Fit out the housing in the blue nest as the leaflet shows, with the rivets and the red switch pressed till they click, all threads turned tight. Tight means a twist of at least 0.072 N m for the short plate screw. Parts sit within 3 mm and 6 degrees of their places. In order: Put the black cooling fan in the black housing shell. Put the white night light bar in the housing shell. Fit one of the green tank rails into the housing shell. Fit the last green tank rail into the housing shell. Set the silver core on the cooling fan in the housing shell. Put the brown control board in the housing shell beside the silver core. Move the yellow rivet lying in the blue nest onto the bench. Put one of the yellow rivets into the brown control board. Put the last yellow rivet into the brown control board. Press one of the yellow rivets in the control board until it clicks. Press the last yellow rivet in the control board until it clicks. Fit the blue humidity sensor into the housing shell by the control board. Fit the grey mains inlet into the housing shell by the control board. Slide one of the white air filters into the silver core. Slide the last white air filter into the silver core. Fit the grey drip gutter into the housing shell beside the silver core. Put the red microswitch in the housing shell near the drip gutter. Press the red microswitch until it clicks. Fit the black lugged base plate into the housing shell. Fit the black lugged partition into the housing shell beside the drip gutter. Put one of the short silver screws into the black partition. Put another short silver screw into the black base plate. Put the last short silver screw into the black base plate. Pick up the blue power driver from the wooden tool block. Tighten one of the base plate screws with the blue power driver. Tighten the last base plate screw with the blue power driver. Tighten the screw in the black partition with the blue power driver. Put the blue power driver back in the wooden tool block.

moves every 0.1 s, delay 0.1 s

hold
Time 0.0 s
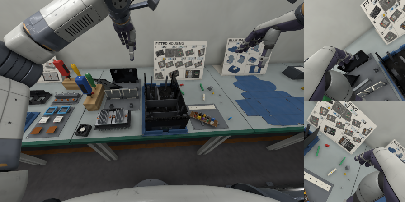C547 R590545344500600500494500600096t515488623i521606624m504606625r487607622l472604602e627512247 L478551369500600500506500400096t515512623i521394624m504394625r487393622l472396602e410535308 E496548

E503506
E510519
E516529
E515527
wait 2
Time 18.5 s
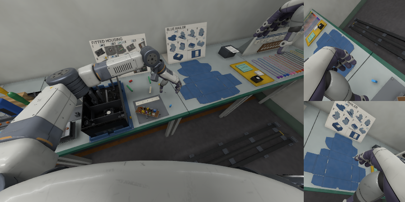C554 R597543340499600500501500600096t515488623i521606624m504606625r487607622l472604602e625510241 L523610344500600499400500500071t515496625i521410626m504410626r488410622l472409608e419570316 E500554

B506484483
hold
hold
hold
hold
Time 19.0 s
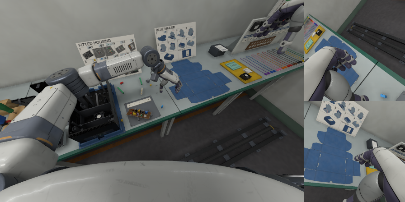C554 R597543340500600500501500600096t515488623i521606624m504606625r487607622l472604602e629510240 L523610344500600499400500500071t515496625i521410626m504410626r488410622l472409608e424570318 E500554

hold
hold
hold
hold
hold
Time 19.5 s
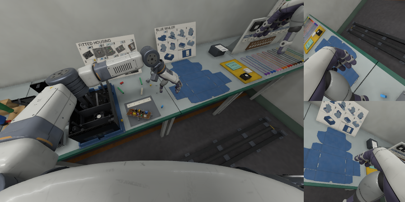C554 R597543340500600500501500600096t515488623i521606624m504606625r487607622l472604602e628510240 L523610344500600499400500500071t515496625i521410626m504410626r488410622l472409608e423570317 E500554

Lt500501500i500498500r500501500
Lt500506500i501493500m500496500r500515497l501505501
Lt500511500i502489500m501490500r501538483l504529500
Lt500513499i502490500m502486500r502546458l507550480
Lt500510498i501493499m502488499r502530453l505544456
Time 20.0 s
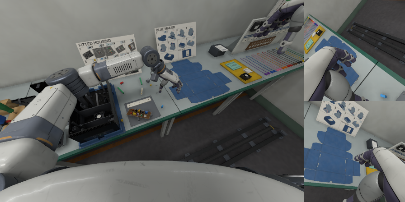C554 R597543340500600500501500600096t515488623i521606624m504606625r487607622l472604602e628510240 L523610344500600499400500500088t515505625i523400626m505403626r489440611l475429610e423570317 E500554

Li501496498r501511466l502519455
Lr501501485l499501473
Lr500500495l500499493
Lr500500498l501500498
Lr500500499l501500498
L499501501t500490501i500503499m500507500l500499498
L492506507t500483501i500509499m500513500
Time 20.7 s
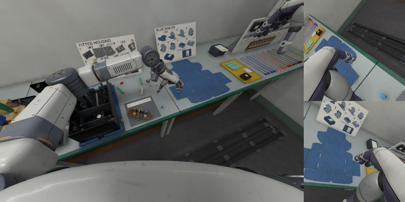C554 R597543340500600500501500600096t515488623i521606624m504606625r487607622l472604602e628510240 L523610344500600499400500500096t515513623i523399626m507394625r490460567l479462561e423570317 E500554

L483512514t500485501i500510500m500513500
L472520523t500488500i500511500m500513500
L464525529500501500500t500486500i500513500m500512500
L461528532t500486500i500511500m500512500
L461528532t500488500i500512500m500512500
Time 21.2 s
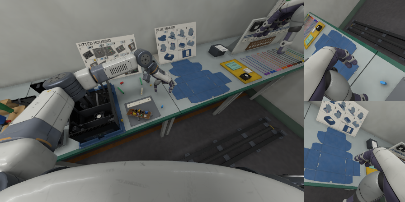C554 R597543340500600500501500600096t515488623i521606624m504606625r487607622l472604602e628510240 L515616351500600499400500500067t515493624i523412626m507411625r490460566l478461560e419574315 E500554

L461528532501500500500t500491500i500512500m500512500
L460528532t500496500i500507500
L460529532t500494499i500503499m500503499r500500499l500500499e498507497
L460528533501501501500t500498500i500503500m500504500r500500499l501500500e503505499
L461528532t500497500i500503500m500502500e508505501
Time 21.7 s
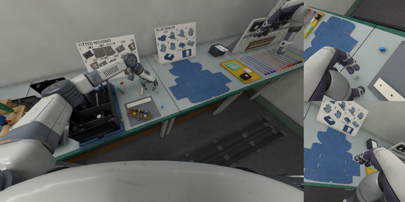C554 R597543340500600500501500600096t515488623i521606624m504606625r487607622l472604602e628510240 L494631368501600499400501501033t515477624i523429625m506428625r490460566l478461560e415580312 E500554

L465526529t501488497i499508499m500507499r500499498l500500498e512505502
L472521523t500496499i500502499m500502499r500500501l500500499
L479515517t501488497i500506498m500506498r500500498l500500498
L489507509t499506502i501497501m500498501r500500501l500500501
Lt499507502r500500501
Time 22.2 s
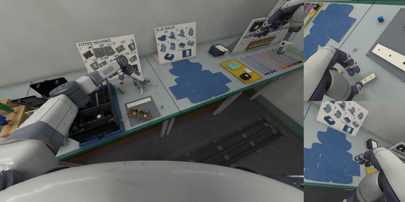C554 R597543340500600500501500600096t515488623i521606624m504606625r487607622l472604602e628509240 L478643381500600500400500502018t516468622i523435624m506434624r490460565l479461558e420582313 E500554

Ll500500502
L500500500
hold
L502505499
L506512496500501500500
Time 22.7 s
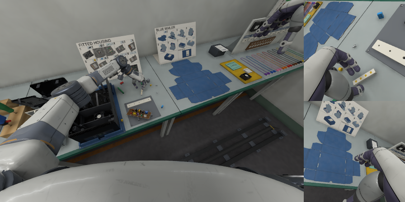C554 R597543340500600500501500600096t515488623i521606624m504606625r487607622l472604602e628509240 L476644382500600500400500502027t515474624i524432625m506432625r490460566l478461560e421582313 E500554

L509518494
L508519494
L504517496
L502515498
L501511499
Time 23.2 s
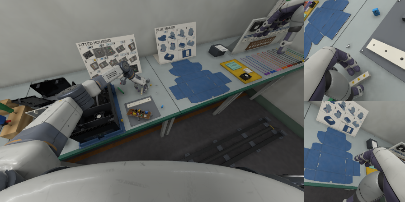C554 R597543340500600500501500600096t515488623i521606624m504606625r487607622l472604602e628510240 L479651380500600500400500503027t515474624i524432625m506432625r490460566l478461560e423586312 E500554

hold
hold
hold
Lt500494500i500505500m500504500
hold
Li500505500m500504500
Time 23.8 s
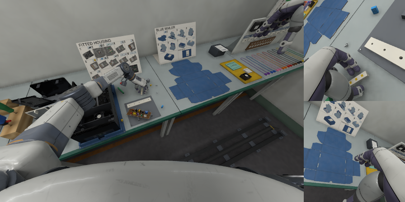C554 R597543340500600500501500600096t515488623i521606624m504606625r487607622l472604602e628510240 L480653380500600500400500503026t515474625i524433625m506433625r490460566l478461560e424587312 E500554

Lt500494500i500505500m500504500
Lt500494500i500505500m500504500
Lt500494500i500505500m500505500
Lt500493499i500506500m500505500
Lt501493499i500506500m500505500
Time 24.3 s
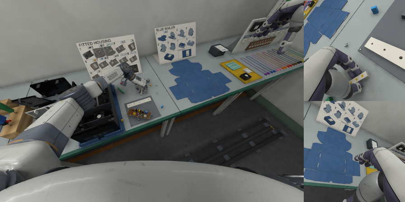C554 R597543340500600500501500600096t515488623i521606624m504606625r487607622l472604602e628510240 L480653380500600500400500503013t514468625i524441626m506439625r490460566l478461560e424587312 E500554

Lt501497499i500502499m499500500
Lt501490497i499503498m500502498r500500499l500500499
Lt502484494i498506497m500505497r500500497l501500497
Lt502480493i498509497m500508497
L500499500m499508497r500500497l501499497
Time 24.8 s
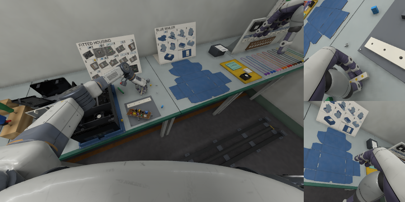C554 R597543340500600500501500600096t515488623i521606624m504606625r487607622l472604602e628510240 L480653380500600500400500503008t514465625i524443625m507442625r490460565l479461559e424587312 E500554

L500496500r500500497l501500498
L499489501m499508496r500500497l500500498
L499482501r500500497l500500498
L500477500
L500477499r500499497l500499498e490488502
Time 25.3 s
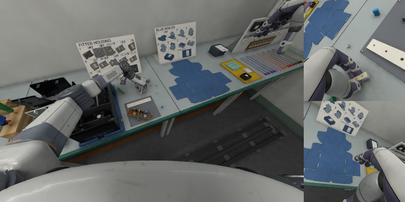C554 R597543340500600500501500600096t515488623i521606624m504606625r487607622l472604602e628509240 L480650380500600500400500503007t514465624i525444626m506442625r490460560l479460555e423586312 E500554

L500482500
L500490501
Li497510496r499499499l500499498
hold
hold
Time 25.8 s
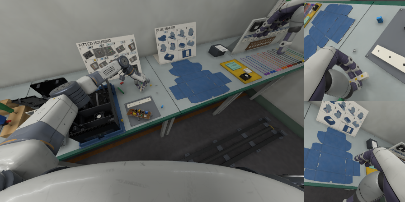C554 R597543340500600500501500600096t515488623i521606624m504606625r487607622l472604602e628510240 L479643380500600500400500503007t514465624i524444626m506442625r490459557l479459552e420582313 E500554

L500487500t503482494r500499499
L500473499
L500456500
L498449499
L488445498500498499500e479475501
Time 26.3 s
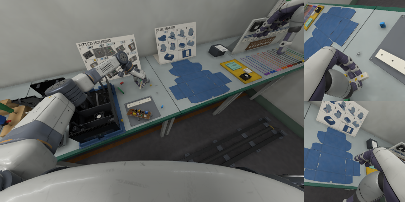C554 R597543340500600500501500600096t515488623i521606624m504606625r487607622l472604602e628510240 L480634380500600500400500503007t514465624i523444626m506442625r490458556l478459551e417579313 E500554

L476452495499496499500
L460466492499493499500
L449482489499491499500
L441493489499489498500
L440498488499489498500e456500470
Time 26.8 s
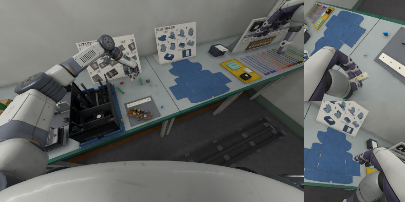C554 R597543340500600500501500600096t515488623i521606624m504606625r487607622l472604602e628510240 L466613377501600500400501494007t514465624i523444626m506442625r490458556l478459551e401570309 E500554

L442500488499489499500e460496470
L442501488499489499500
L441501488499489499500
L441501488499490498500
L441501488500490498500
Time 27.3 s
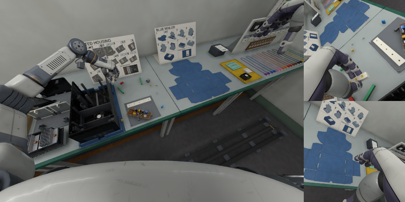C554 R597543340500600500501500600096t515488623i521606624m504606625r487607622l472604602e628510240 L439613372503600499403503477007t514465624i523444626m506442625r490458556l478459551e381570293 E500554

L442506488500490499500
L447516489499490499500e481498472
L454529491499491499500
L468544494499494500500
L482553497500497500500
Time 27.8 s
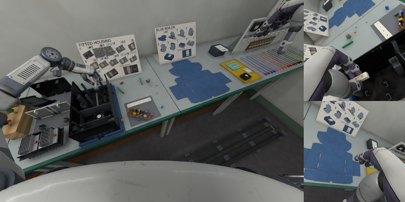C554 R597543340500600500501500600096t515488623i521606624m504606625r487607622l472604602e628510240 L409618366506600500409506459007t514465624i523444626m506442625r490458556l478459551e371570280 E500554

L493557499
L498554500
L501544500
L501532499e506510504
L500516500
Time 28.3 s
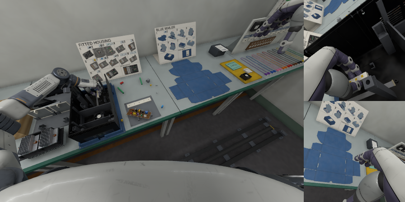C554 R597543340500600500501500600096t515488623i521606624m504606625r487607622l472604602e628509240 L404644365507600499410506457007t514465624i523444626m506442625r490458556l478459551e374580279 E500554

L500505500
hold
hold
L500501500
hold
L501503500
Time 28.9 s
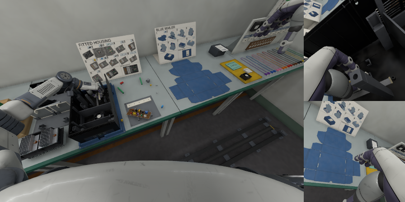C554 R597543340500600500501500600096t515488623i521606624m504606625r487607622l472604602e628509240 L404648365506600500410506457007t514465624i523444626m506442625r490458556l478459551e375580280 E500554

L501504500
L500505500
L499503500
hold
L501501499
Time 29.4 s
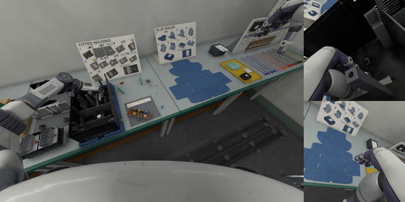C554 R597543340500600500501500600096t515488623i521606624m504606625r487607622l472604602e628509240 L404650365506600500410506457007t514465624i523444626m506442625r490458556l478459551e375581280 E500554

L501501500
hold
hold
L500501501
L499501501
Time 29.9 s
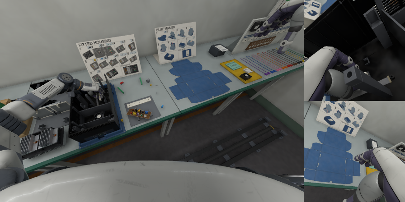C554 R597543340500600500501500600096t515488623i521606624m504606625r487607622l472604602e628509240 L404650365506600500410506457007t514465624i523444626m506442625r490458556l478459551e375581280 E500554

L499501500
L500501500
L500501500t502483494r500499499
L500502500
hold
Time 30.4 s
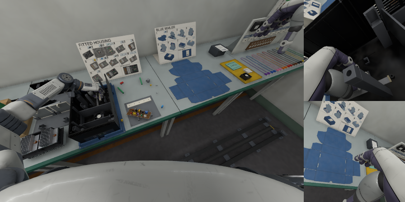C554 R597543340500600500501500600096t515488623i521606624m504606625r487607622l472604602e628509240 L404651365506600500410506457007t514465624i523444626m506442625r490457556l478459551e375582280 E500554

L501502500
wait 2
Lt502487496i499507497m500506497
Lt501496499i500502499m500502499
Lt500501500i500499500m500499500
Lt500503500i500497500m500497500
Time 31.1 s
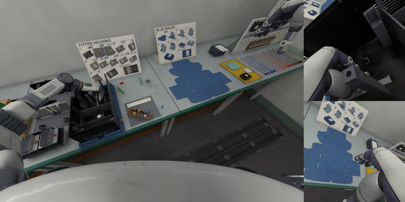C554 R597543340500600500501500600096t515488623i521606624m504606625r487607622l472604602e628509240 L404651365506600500410506456007t514465624i524444625m506442625r490457556l478459551e375582280 E500554

Lt500505500i500495500m500495500
Lt501505500i500493500m500494500r500502504l500500503
Lt501505500i500495500m500497500l500501503
L499502499t501505500i500498500r500502507l501502506
L499501499l500501503
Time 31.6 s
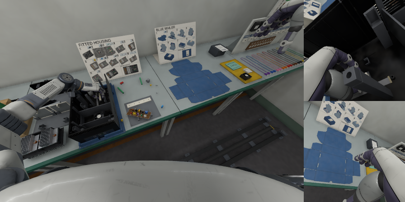C554 R597543340500600500501500600096t515488623i521606624m504606625r487607622l472604602e628509240 L405651365506600500410506457018t514469624i524436625m506436625r490459559l478459553e375582280 E500554

L499495499t501504501r500500504
L499486500t501503501r500500502l500500502
L500472500t500500501r500500502
L500461500t500497500r500500502
L500450500l501500501
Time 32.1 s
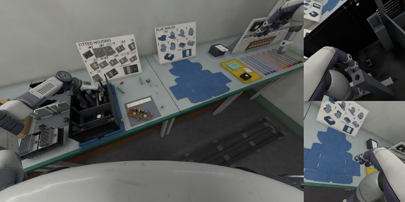C554 R597543340500600500501500600096t515488623i521606624m504606625r487607622l472604602e628509240 L404646365506600500410506457022t515473625i524436625m506436625r490460565l478460558e374579279 E500554

L500444500l501500501e490476495
L500442500
L501445500500500500500l500501501
L501455500
L500467500
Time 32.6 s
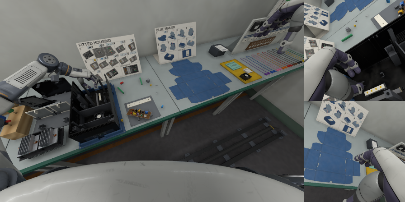C554 R597543340500600500501500600096t515488623i521606624m504606625r487607622l472604602e628509240 L404619365506600500410506457019t515471624i524436625m506436625r490459566l479461559e369569277 E500554

L499482500
hold
hold
hold
hold
B500500499
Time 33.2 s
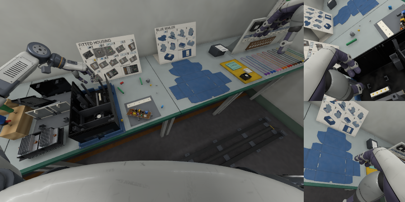C554 R597543340500600500501500600096t515488623i521606624m504606625r487607622l472604602e628509240 L404610365506600500410506457019t515470624i524436625m506436625r490459566l479461560e369567277 E500554

B500500491
B500500476
L501500500 B500500458
B500500444
B500500434
